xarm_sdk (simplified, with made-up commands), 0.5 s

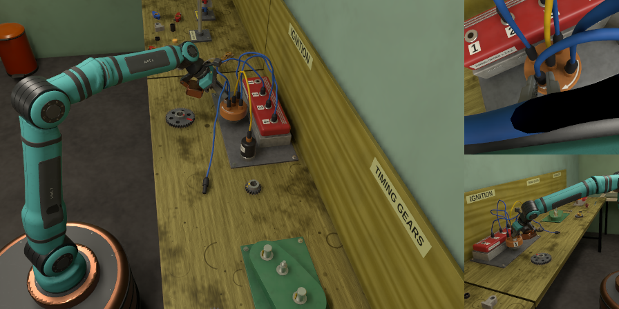R 753 406 961, 66 -14 -74, -21 -98 0, 15. Camera 513 -836 1884, 16 69 -71, 98 -19 3
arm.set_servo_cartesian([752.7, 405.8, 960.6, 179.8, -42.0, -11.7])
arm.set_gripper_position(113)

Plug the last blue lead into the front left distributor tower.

arm.set_servo_cartesian([753.3, 405.1, 952.2, 179.6, -41.5, -11.7])
arm.set_gripper_position(1)
